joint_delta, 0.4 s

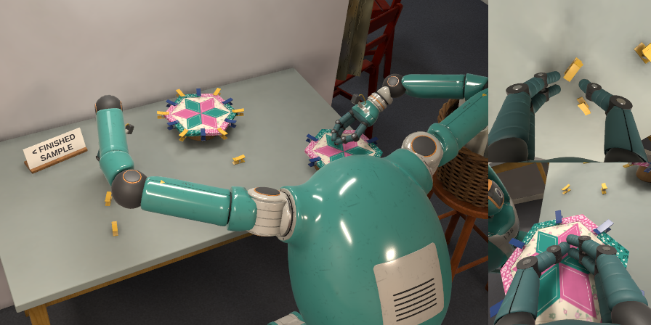R joints 135 110 -111 130 153 -50 20, 371 -171 897, -7 82 -57, 99 -1 -14, 0, tips 0 -8 143, 12 3 146, -12 4 146. L joints 98 89 -60 78 96 -93 41, 558 467 843, 0 0 -100, -89 -45 0, 28, tips 0 23 146, 12 -22 147, -12 -21 147. Torso joints 324. Base. Camera -855 835 2182, 65 -36 -67, -45 -89 5

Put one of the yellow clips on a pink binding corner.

Rt500522486i500482489m500481489 L473495496505494530505501t500500500i500500500m500500500 B500500500
